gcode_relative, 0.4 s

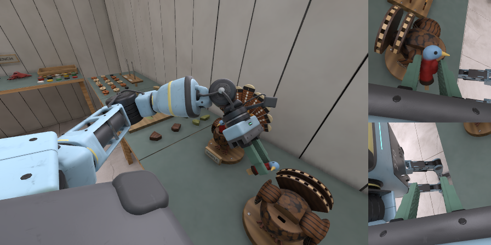R 323 -258 330, -24 68 -70, 93 -5 -36, 35. L 476 131 209, -4 -77 -63, -97 -11 20, 28. Base. Head 52 34. Camera 181 70 490, 51 66 -56, 79 -61 0

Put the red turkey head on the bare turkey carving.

T2 G91 G1 X-36.7 Y-47.6 Z7.4 A-22.8 B-17.9 C-3.9 S0.1
